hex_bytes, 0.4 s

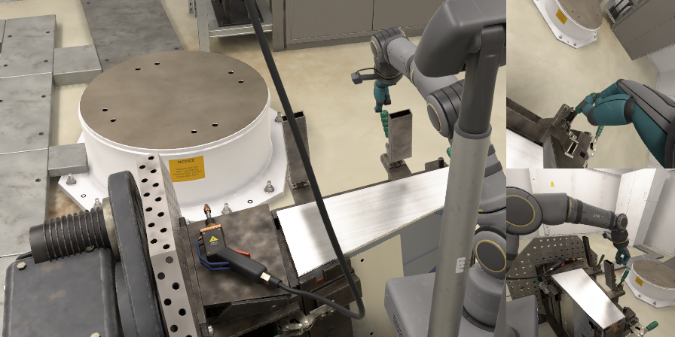R 271 1058 1636, 13 95 -27, -1 27 96, 0, tips 29 54 86, 17 35 54, 4 34 53. Camera 2075, -2 59 81, 100 3 0

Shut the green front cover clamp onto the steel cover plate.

7E281E7FF80B8007FBFFF800800800800800800800800800
